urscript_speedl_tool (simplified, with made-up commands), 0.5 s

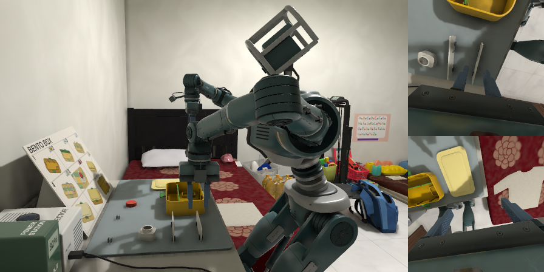R -53 182 1305, 0 100 0, -12 0 99, 110. L -12 331 821, -1 100 0, 99 1 13, 34. Base. Camera 422, 0 16 99, 100 -1 0

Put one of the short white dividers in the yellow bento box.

right: speedl(in_tool([0.000, 0.000, 0.000, 0.00, 0.00, 0.00]), a=5)
right: rq_move(0)
left: speedl(in_tool([0.001, 0.002, 0.017, 0.00, 0.00, 0.00]), a=5)
left: rq_move(208)
set_base([0.000, 0.000, 0.000])
